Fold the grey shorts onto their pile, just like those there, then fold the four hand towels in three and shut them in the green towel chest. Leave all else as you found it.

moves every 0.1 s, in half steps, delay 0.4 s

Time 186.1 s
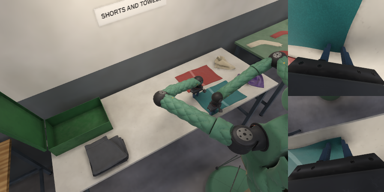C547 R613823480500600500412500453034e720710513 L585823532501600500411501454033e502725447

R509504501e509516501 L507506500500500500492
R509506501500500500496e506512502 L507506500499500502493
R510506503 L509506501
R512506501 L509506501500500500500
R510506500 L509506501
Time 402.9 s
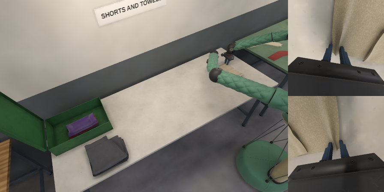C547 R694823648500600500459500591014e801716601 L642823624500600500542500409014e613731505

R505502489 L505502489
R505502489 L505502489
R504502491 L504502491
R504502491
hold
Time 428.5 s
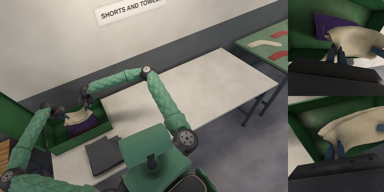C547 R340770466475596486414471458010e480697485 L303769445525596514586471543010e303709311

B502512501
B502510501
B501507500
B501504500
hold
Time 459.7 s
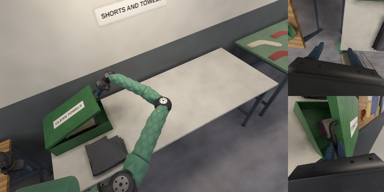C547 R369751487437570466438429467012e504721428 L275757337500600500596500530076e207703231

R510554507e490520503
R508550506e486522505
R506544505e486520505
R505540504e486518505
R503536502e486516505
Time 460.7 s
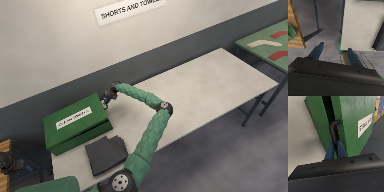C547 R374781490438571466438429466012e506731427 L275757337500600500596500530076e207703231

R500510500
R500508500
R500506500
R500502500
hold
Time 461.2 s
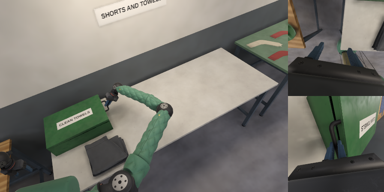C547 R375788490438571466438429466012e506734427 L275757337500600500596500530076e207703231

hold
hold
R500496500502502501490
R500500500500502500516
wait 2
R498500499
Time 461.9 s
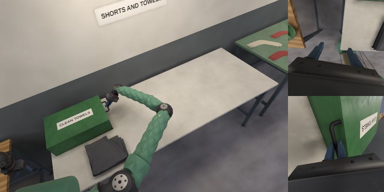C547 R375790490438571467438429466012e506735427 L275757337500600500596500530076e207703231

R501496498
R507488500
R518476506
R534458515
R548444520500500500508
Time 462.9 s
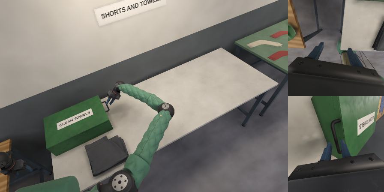C547 R382783493438571467437429467028e509733425 L275757337500600500596500530076e207703231

R567458459507500487508
R565456461507498487500
R565458461505498486508
R567458459505500486500
R565458458507500487503e539482467
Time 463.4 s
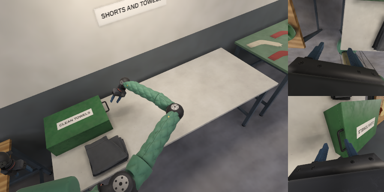C547 R399772487444578471431437464052e524725417 L275757337500600500596500530076e207703231

R558462451505500489500
R549466439505498489500
R541470433504498488500
R538468431504500488500
R537468425505500489500
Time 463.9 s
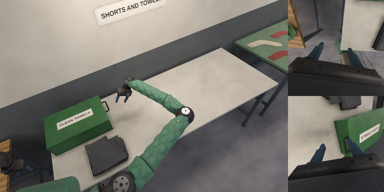C547 R417761477453585476425448460071e538721406 L275757337500600500596500530076e207703231

R536470427505500489503
R536470427504500491500
R537470425504500491500
R536470427503498490500
R534470426504498488500
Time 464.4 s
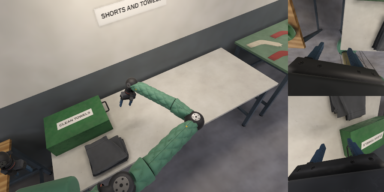C547 R430753457463591481419459457071e552719391 L275757337500600500596500530076e207703231

R536470427505500489500
R536470430504500491503
R527476446503500492500
R516486465
R506492485500500497500
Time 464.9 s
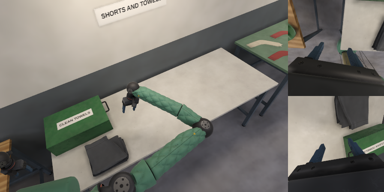C547 R440746438473595486416469455074e561720379 L275757337500600500596500530076e207703231

R499496494
hold
hold
R501496496
hold
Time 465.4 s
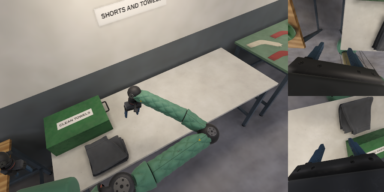C547 R445742428477597488415474455077e564720374 L275757337500600500596500530076e207702231

hold
hold
hold
hold
hold
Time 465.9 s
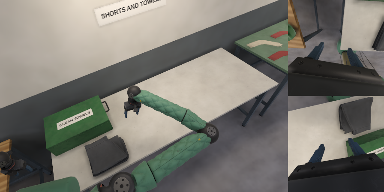C547 R445742428477597488414474455077e564720374 L275757337500600500596500530076e207702231

R498496496
hold
hold
hold
hold
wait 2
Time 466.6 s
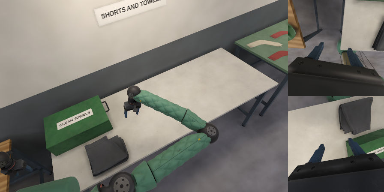C547 R445742428477597488415474455077e564720374 L275757337500600500596500530076e207702231

hold
hold
hold
hold
hold
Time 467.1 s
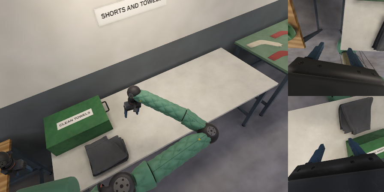C547 R445742428477597488415474455077e564720374 L275757337500600500596500530076e207702231

hold
hold
hold
hold
hold
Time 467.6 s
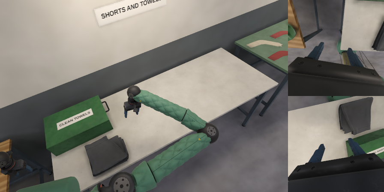C547 R445742428477597488415474455077e564720374 L275757337500600500596500530076e207702231

done
